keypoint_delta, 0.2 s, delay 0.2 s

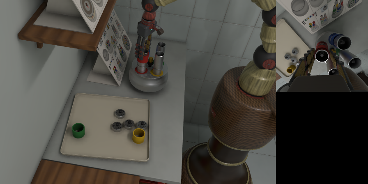R 115 928 1262, -1 100 0, 62 0 79, 56. Camera 1168, 6 69 72, 100 -9 0

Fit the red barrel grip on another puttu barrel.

R500526500506499507495499493
